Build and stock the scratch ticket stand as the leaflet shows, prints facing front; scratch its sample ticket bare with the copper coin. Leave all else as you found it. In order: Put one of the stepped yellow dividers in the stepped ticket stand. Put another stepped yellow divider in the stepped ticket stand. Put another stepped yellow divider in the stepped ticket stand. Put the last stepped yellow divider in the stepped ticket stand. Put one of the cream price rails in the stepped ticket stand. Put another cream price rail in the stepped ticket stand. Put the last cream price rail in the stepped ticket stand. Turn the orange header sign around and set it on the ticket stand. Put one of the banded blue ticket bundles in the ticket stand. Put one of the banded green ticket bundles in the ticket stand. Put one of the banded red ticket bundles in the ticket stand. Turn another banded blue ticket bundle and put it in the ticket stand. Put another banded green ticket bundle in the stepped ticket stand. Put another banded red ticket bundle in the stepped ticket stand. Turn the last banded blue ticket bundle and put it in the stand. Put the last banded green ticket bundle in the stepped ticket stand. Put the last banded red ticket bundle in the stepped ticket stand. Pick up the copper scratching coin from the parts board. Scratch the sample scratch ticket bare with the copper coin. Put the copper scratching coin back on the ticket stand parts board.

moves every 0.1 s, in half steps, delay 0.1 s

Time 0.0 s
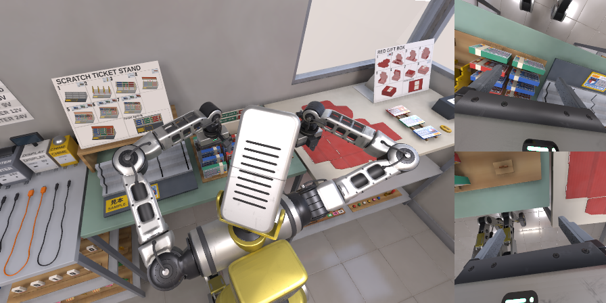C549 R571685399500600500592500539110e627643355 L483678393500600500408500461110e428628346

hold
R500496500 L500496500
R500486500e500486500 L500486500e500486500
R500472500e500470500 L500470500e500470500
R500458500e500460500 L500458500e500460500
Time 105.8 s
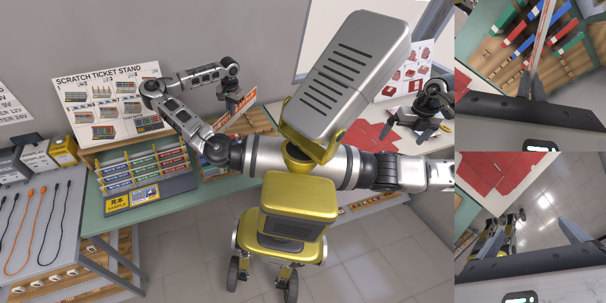C549 R649653384500600500598500480110e670612316 L497663440501600500428500569006e435612402

L453500482500570500500e465520461
L443498479502556501500
L429498475502540504500
L413498471503522502500
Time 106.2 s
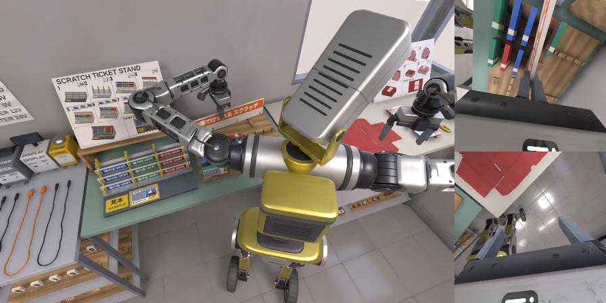C549 R649653384500600500598500480110e670612316 L487663436500600501460500592006e429616396

L400498470503506502500
L395500470503500502500
L395500470503500502500
L396498468503500502500
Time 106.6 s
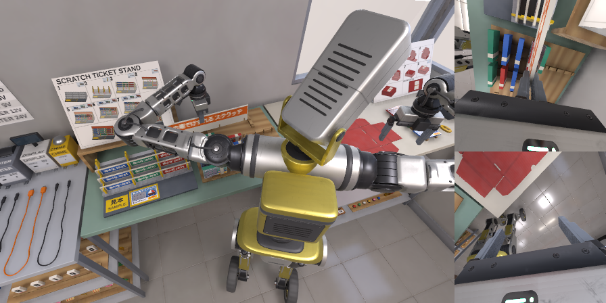C549 R649653384500600500598500480110e670612316 L465663429499600503467496594006e420627378

L395498470505498503500
L395498470505498503500
L393498469503498502500e499528426
L393498469503498502500e500508427
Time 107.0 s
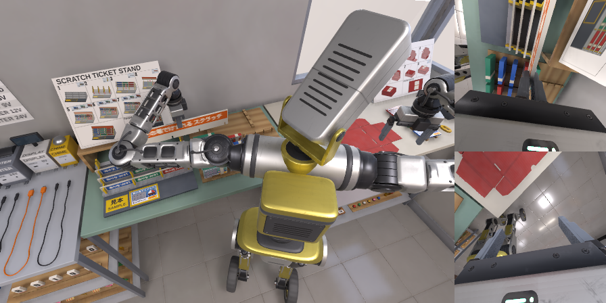C549 R649653384500600500598500480110e670612316 L440663422498600507467493594006e417639357

L392500471505498503500e503492430
L394498472505500503500e504482436
L394496472505500503500e506470441
L394498472505498503500e506460448
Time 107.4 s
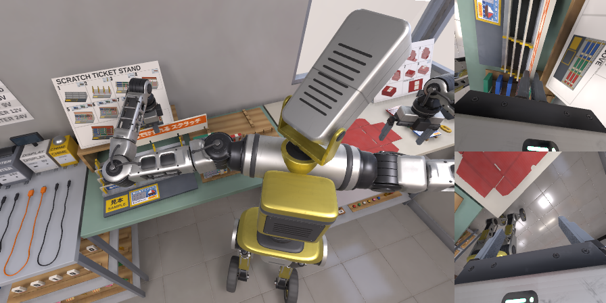C549 R649653384500600500598500480110e670612316 L420663416497599510467489594006e418637346

Re498494499 L397498471505498503500e508460458
L406502474e506474469
L423508481503500502500e504492484
L451524488
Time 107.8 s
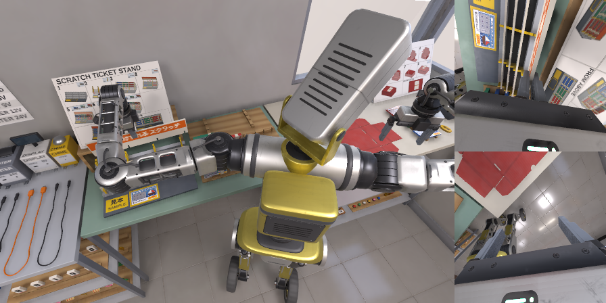C549 R649653384500600500598500480110e670611316 L399664410496599513467486593006e419630337

L475534495502498501500
L491524500
hold
hold
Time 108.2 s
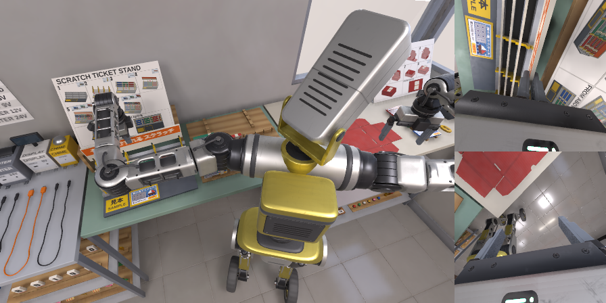C549 R649653384500600500598500480110e670611316 L393669409495599514466485593006e420631335

hold
L502498501500502500500
hold
hold
L503502499501502498500
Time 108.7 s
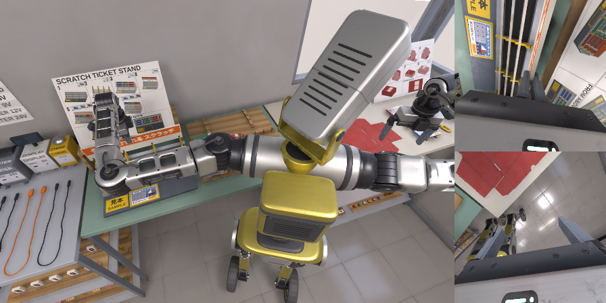C549 R649653384500600500598500480110e670611316 L394669409495599514467485593006e420631335

L505506499
L504512500
L502516501
L500512500
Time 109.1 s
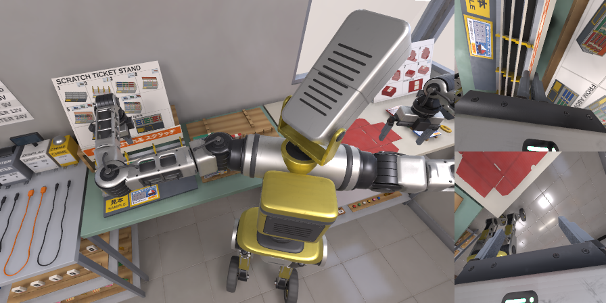C549 R649653384500600500598500480110e670611316 L394671409496599514468485593006e420631334

hold
hold
L500506500
L500502500
hold
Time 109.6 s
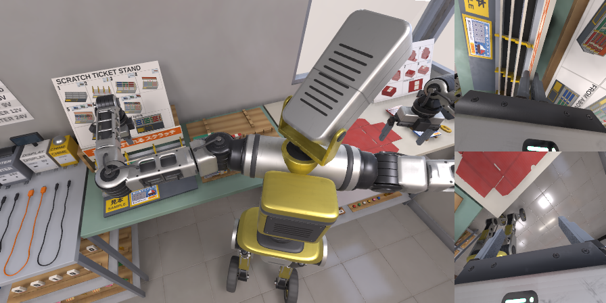C549 R649653384500600500598500480110e670611316 L394671409495599515468484593006e420631334

hold
L498502499
hold
L497502498
hold
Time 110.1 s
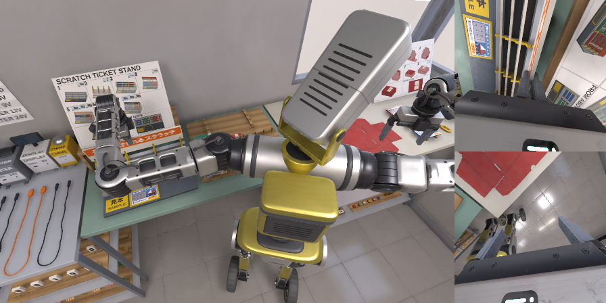C549 R649653384500600500598500480110e670611316 L394671409495599514468485593006e420631334

hold
L500500500
hold
L500498500
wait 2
L502502501
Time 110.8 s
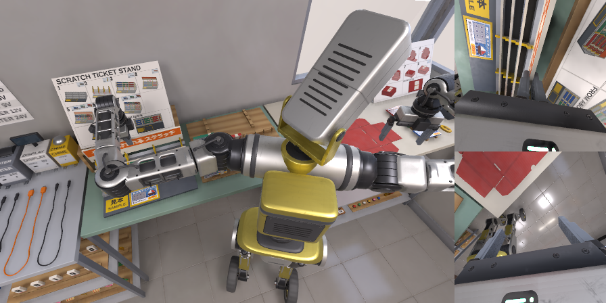C549 R649653384500600500598500480110e670611316 L394672409496599514468485593006e420631334

L502504501
L500504500
hold
hold
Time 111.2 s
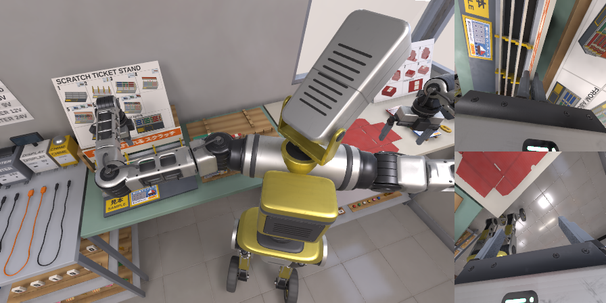C549 R649653384500600500598500480110e670611316 L394673409496599514468485593006e420631334

hold
L500506500
L500512500
L501514498
L501510498
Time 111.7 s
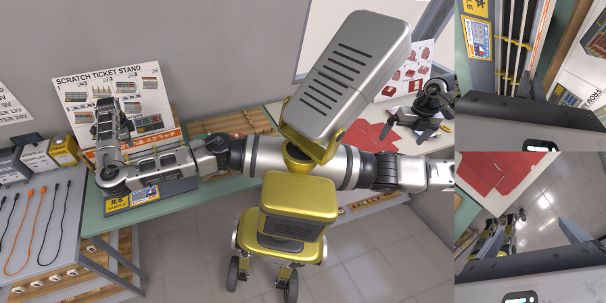C549 R649653384500600500598500480110e670611316 L394674409496599514468485593006e420631334

L501504498
L502506497
L501506494497500498500
L501506494493500496500
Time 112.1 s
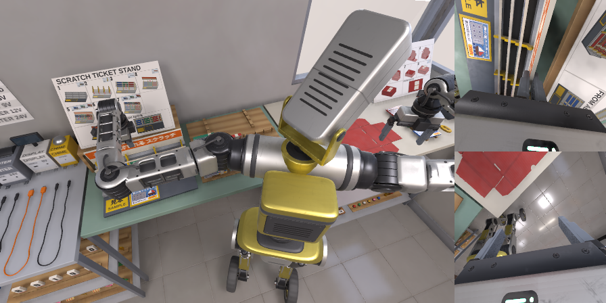C549 R649653384500600500598500480110e670611316 L394675409495599515468484593006e420631333

L499506502485500494500
L499504506479502493500
L499504506482502495500
L499504506490500497500
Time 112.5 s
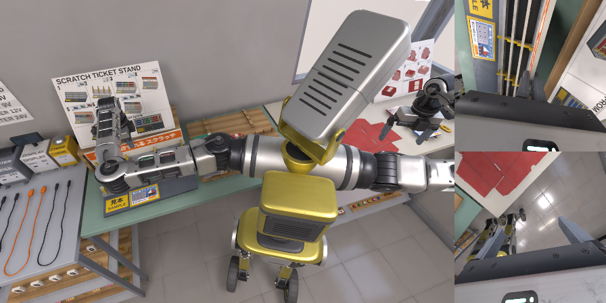C549 R649653384500600500598500480110e670611316 L394676409499600505467495594006e419630338

hold
hold
hold
L500506500
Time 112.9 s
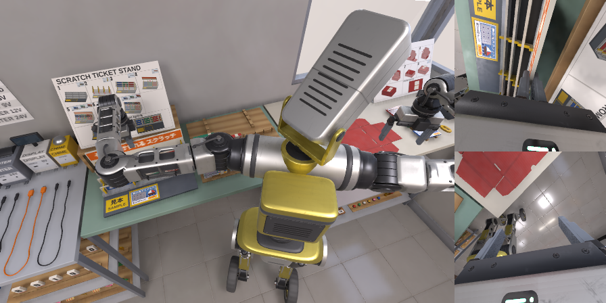C549 R649653384500600500598500480110e670611316 L394677410501600501467499594006e418629342

L500516500500500500512
L500512500
hold
hold
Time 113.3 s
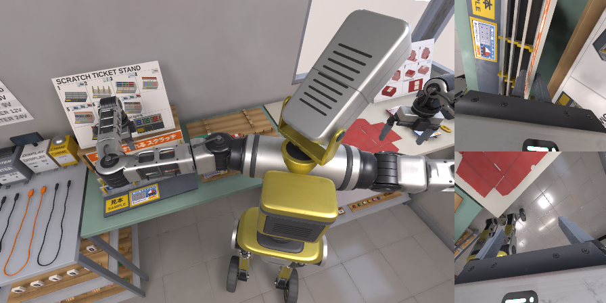C549 R649653384500600500598500480110e670611316 L394679410501600501467499594018e418629341

L500494500
L503466502
L514438503e498500508
L548442509
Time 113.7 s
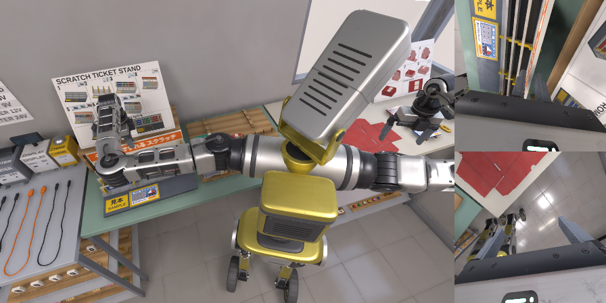C549 R649653384500600500598500480110e670611316 L394674410501600501467499594018e418629342

L580462513500502500500e501488498
L599484515e502482497
L606496517e499494506
L606502519498500499500
